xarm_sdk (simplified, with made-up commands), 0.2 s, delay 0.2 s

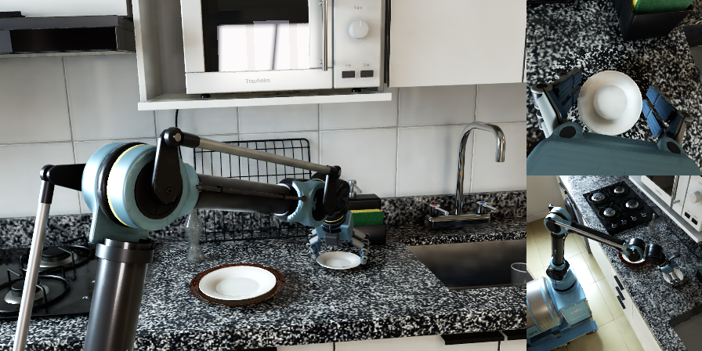R 900 -513 24, 53 -24 -81, -41 -91 0, 112. Camera -305 -233 518, 97 -7 -22, -8 -100 -3
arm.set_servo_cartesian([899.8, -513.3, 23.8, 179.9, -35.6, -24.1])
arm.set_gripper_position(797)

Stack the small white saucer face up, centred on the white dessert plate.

arm.set_servo_cartesian([895.0, -500.8, 40.2, 180.0, -35.4, -24.1])
arm.set_gripper_position(707)
